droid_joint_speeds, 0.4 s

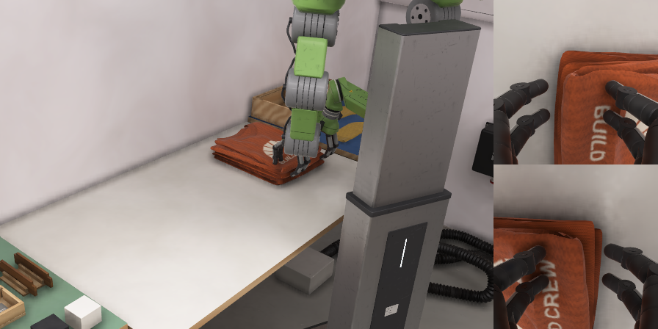R joints -8 -19 30 84 154 98 -46, 452 -127 863, 22 10 -97, -88 -40 -24, 60, tips 18 -38 146, 18 38 146, -18 38 147, -18 -39 146. L joints -37 -23 31 87 133 107 27, 377 42 863, 22 10 -97, 88 40 24, 59, tips 19 38 147, 18 -37 147, -18 -37 147, -18 40 147. Torso joints 845. Base. Camera -1181 1076 1776, 78 -44 -44, -46 -88 6

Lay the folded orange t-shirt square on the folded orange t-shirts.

[0.00, -0.03, 0.05, 0.01, -0.09, 0.16, -0.06, 0.52, 0.000, 0.000, 0.000, 0.000, 0.000, 0.000, 0.000, -0.003, 0.000, 0.000, 0.000, 0.000, 0.00, -0.02, 0.05, 0.01, 0.01, 0.14, -0.07, 0.52, 0.000, 0.000, 0.000, 0.000, 0.000, 0.000, 0.000, 0.000, 0.000, 0.000, -0.003, 0.002, 0.000, 0.000, 0.000, 0.000]
